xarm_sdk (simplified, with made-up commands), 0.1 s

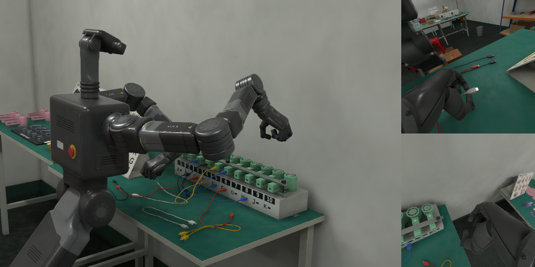R 472 -426 324, 14 26 -96, 65 -75 -10, 11, tips 18 28 107, 18 65 108, 7 44 74, -10 40 66, -21 40 60. L 359 169 49, 7 41 -91, 98 -20 -2, 2, tips 18 -34 106, 18 -57 108, 7 -44 64, -10 -42 57, -21 -41 52. Base. Camera -779 -1593 776, 60 76 -25, 78 -62 1
right.set_servo_cartesian([472.3, -426.3, 323.5, -173.7, -16.0, 38.9])
right.set_gripper_position(99)
right.move_thumb(17.6, 28.2, 106.7)
right.move_index(17.8, 65.2, 107.5)
right.move_middle(6.6, 43.5, 73.9)
right.move_ring(-9.9, 40.0, 66.2)
right.move_little(-21.4, 39.5, 59.7)
left.set_servo_cartesian([359.0, 168.5, 48.9, -179.0, -24.6, 78.3])
left.set_gripper_position(18)
left.move_thumb(18.5, -33.9, 106.0)
left.move_index(18.5, -57.4, 107.7)
left.move_middle(6.6, -44.4, 64.4)
left.move_ring(-9.7, -42.4, 57.4)
left.move_little(-21.3, -41.4, 52.3)
base.move(0.0, 0.0, 0.0)

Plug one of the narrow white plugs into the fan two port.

right.set_servo_cartesian([472.0, -426.3, 322.8, -173.7, -15.9, 38.9])
right.move_thumb(17.7, 28.2, 106.7)
right.move_index(17.7, 65.3, 107.9)
right.move_middle(6.6, 43.6, 74.0)
right.move_ring(-9.9, 40.0, 66.0)
right.move_little(-21.0, 39.5, 59.3)
left.set_servo_cartesian([380.4, 175.7, 53.2, -179.0, -25.1, 62.8])
left.set_gripper_position(0)
left.move_thumb(18.5, -36.9, 105.0)
left.move_index(19.5, -52.7, 105.7)
left.move_middle(6.6, -44.4, 63.3)
left.move_ring(-10.7, -43.4, 55.9)
left.move_little(-20.9, -41.3, 52.5)
base.move(0.1, 0.0, 0.0)
